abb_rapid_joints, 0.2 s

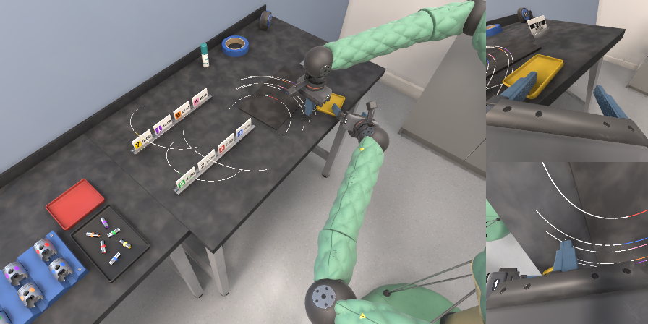R joints 72 91 -81 116 85 -83 155, 561 -608 21, -2 -2 -100, 78 -63 0, 0. L joints 60 -19 -96 90 11 -40 -145, 413 -646 -2, 21 -91 -36, -94 -9 -32, 110. Torso joints 562. Camera 675 193 826, 9 -56 -82, -99 -14 -1
T_ROB_R: MoveAbsJ [72.0,90.6,-80.9,116.5,85.2,-83.3,155.4], vmax, fine, tool0;
T_ROB_R: g_MoveTo 0.0;
T_ROB_L: MoveAbsJ [59.6,-19.2,-95.7,89.5,11.1,-40.0,-145.0], vmax, fine, tool0;
T_ROB_L: g_MoveTo 110.0;
Set_torso [561.6];

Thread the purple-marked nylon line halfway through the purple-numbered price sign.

T_ROB_R: MoveAbsJ [72.1,90.2,-80.7,116.1,85.5,-83.2,156.6], vmax, fine, tool0;
T_ROB_R: g_MoveTo 0.4;
T_ROB_L: MoveAbsJ [60.6,-19.5,-96.5,87.9,17.6,-38.0,-145.2], vmax, fine, tool0;
Set_torso [560.2];
